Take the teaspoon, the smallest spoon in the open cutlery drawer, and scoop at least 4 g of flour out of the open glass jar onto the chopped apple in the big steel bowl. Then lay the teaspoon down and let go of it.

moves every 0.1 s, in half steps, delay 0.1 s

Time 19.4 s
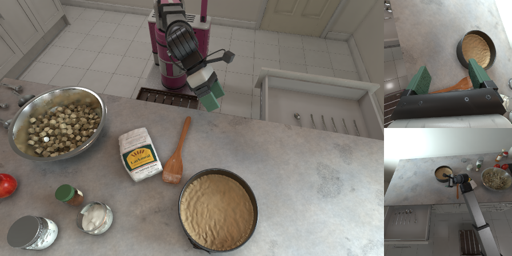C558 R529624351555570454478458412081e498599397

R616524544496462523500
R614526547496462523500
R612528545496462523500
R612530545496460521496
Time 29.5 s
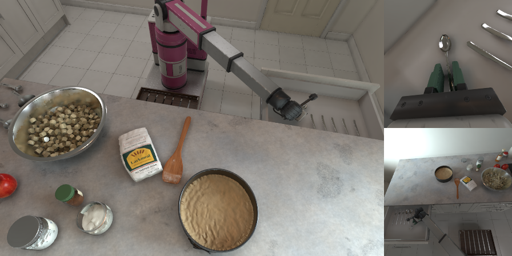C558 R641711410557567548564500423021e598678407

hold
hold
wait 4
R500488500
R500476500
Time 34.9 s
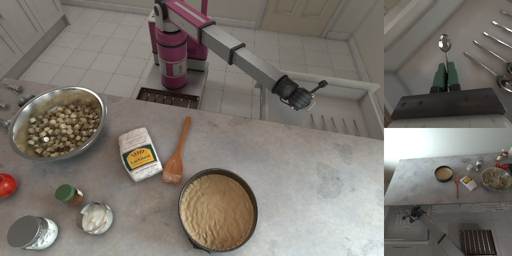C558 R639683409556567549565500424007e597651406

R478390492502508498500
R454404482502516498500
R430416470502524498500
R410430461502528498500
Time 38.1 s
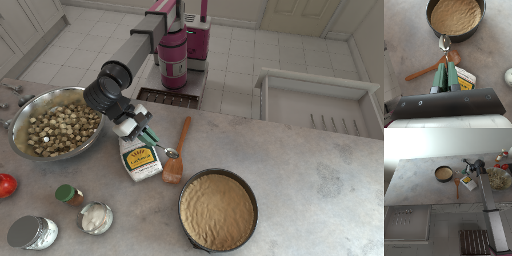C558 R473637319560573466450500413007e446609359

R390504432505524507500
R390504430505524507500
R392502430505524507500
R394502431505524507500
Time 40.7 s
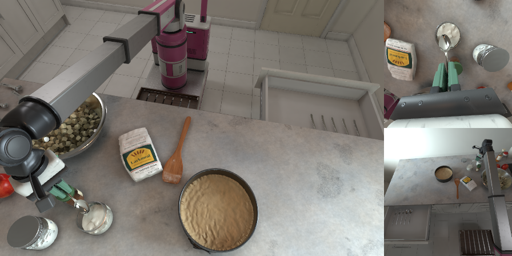C558 R423636284513599489440499420007e418596315

R500502478531472549500
R509518482526478544500
R512532486521488539500
R514542489516494532500
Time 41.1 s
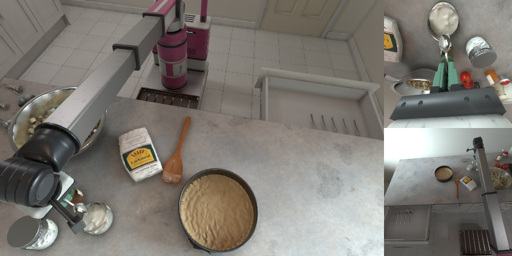C558 R423640279476596512455500411007e437599297

R513546494512498524500
R511546496507500517500
R508540497504500511500
R504536497
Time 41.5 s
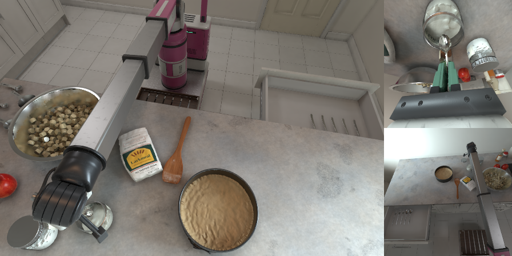C558 R426648278463591518456500410007e445608294

R502532498
R502526500497500492500
R506522499493500483500
R508518497487500472500
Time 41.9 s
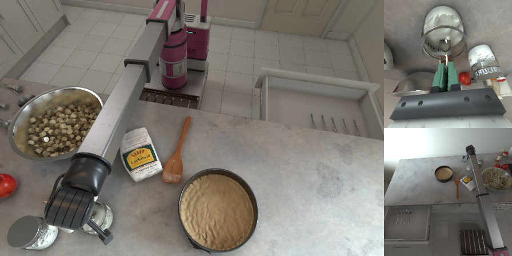C558 R427656277467593516456500410007e444616294

R509514494484500466500
R508506497483500464500
R506500499483500464500
R496492503484500466500
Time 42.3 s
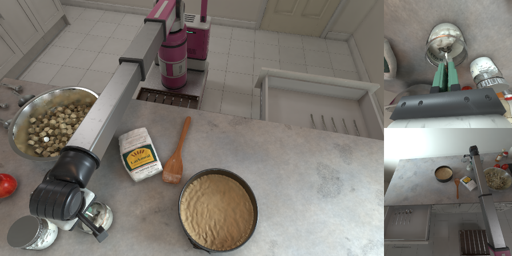C558 R428658277488599506456500410007e438615297

R487486506482502469500
R483480509483506471500
R486474511483508475500
R486470513484512477500
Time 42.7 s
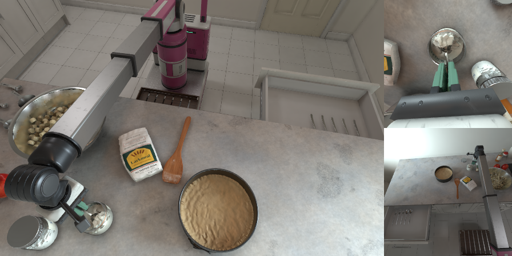C558 R426654278512599492453498412007e423612306

R489466516482516477500
R491464518478520478500
R491462520476522478500
R493466519473524474500
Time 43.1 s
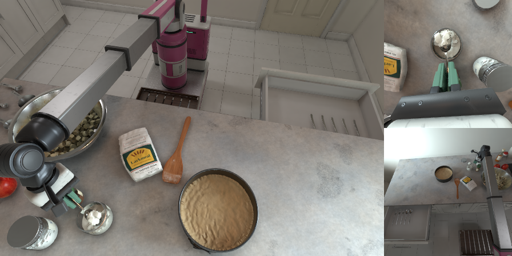C558 R424647282526593474441494420007e416608318

R495470519470522471500
R495478519468522467500
R497482517466520467500
R500486512471516473500
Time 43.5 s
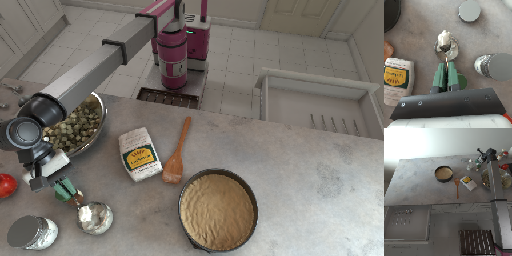C558 R423643285538579452428492431007e410610330

R501488508478512480500
R499492504488508488500
hold
hold
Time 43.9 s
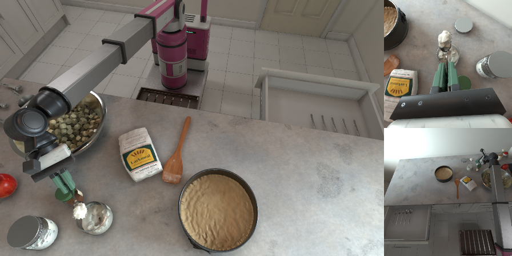C558 R423641287543567439422493438007e408615340

hold
hold
hold
R500500500
R500502500
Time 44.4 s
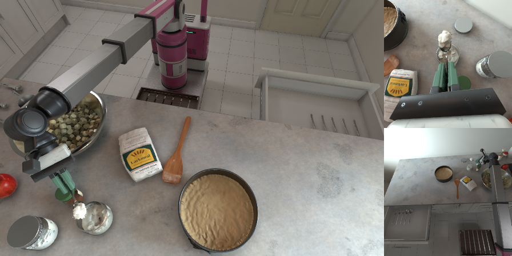C558 R423641287543567439422492438007e408615340

hold
hold
hold
R491490518
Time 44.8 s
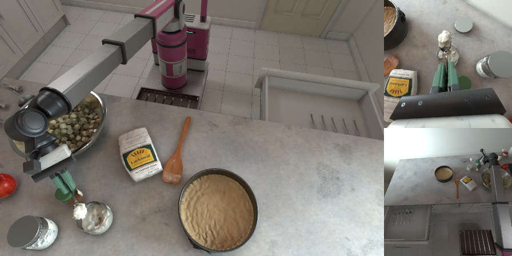C558 R423642287543567439422492438007e408615340

R480484538498504500500
R466478561498506500500
R460476574500508500500
R456476583500508498500
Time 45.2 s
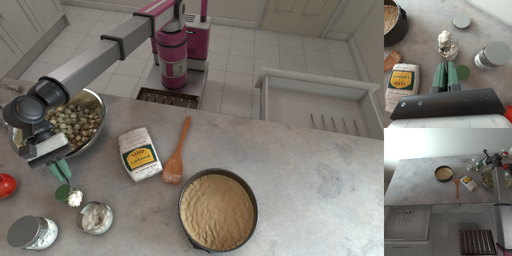C558 R417638298540566437420492441007e403612352

R454480585500510498500
R452482586498510500500
R454484585498508500500
R452490586500508498500
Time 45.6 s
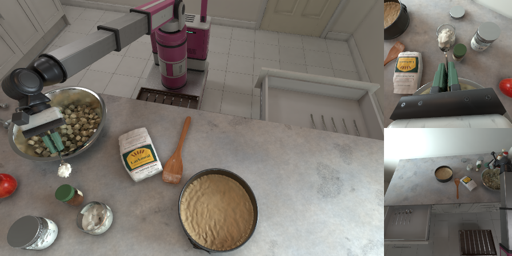C558 R407634317536565433416492446007e397609372

R452496586500510498500
R452498586498510500500
R454500585498508500500
R456504583503508504500
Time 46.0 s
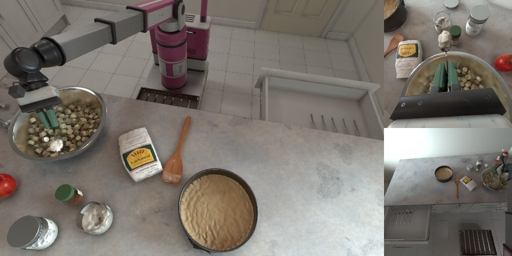C558 R397634335532564430413492452007e390610391

R459504576510508510500
R468498559522506522500
R474494545536502532500
R480492534544500539500
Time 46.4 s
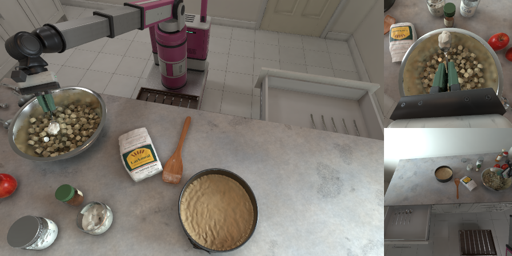C558 R390634349519578440412486454007e390605400

R483490529548500540500
R486490523548496542500
R489490518548494542500
R494492509548490542500
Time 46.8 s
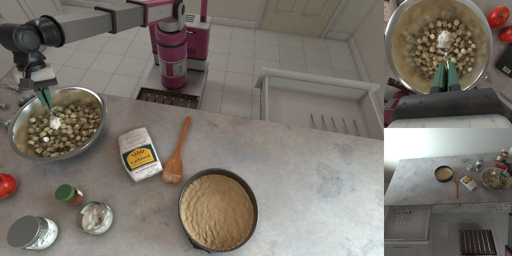C558 R387633354497594466418479447007e395597394

R500494500546484543500
R505496493544480543500
R508498488544476541500
R508500486545474539500
